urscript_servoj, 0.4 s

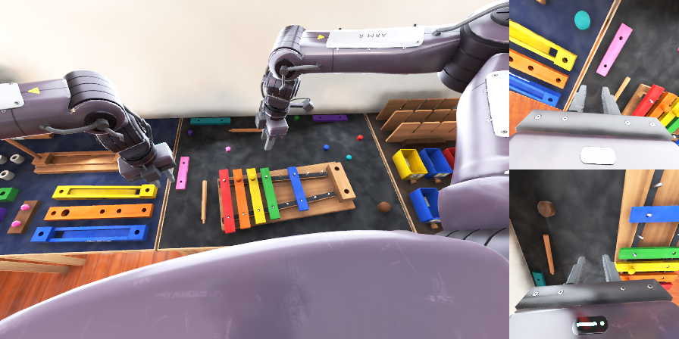R joints 100 35 -110 97 -69 10 60, 497 -123 859, 0 12 -99, -100 -5 0, 33. L joints 112 45 -121 118 -69 6 -7, 415 189 862, 0 0 -100, 23 -97 0, 30. Torso joints 672. Base. Camera 121 -12 1365, 48 -9 -87, -19 -98 0
servoj([1.7539, 0.6067, -1.9196, 1.6880, -1.1993, 0.1794, 1.0420]) # right
rq_move(179) # right
servoj([1.9513, 0.7876, -2.1181, 2.0603, -1.2091, 0.1050, -0.1142]) # left
rq_move(186) # left
set_torso([0.672])
set_base([0.000, 0.000, 0.0000])

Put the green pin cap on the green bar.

servoj([1.7028, 0.7099, -1.8735, 1.5271, -1.1806, 0.1332, 1.4223]) # right
servoj([1.9531, 0.7878, -2.1172, 2.0611, -1.2112, 0.1071, -0.1138]) # left
set_torso([0.670])
set_base([0.000, 0.000, -0.0003])
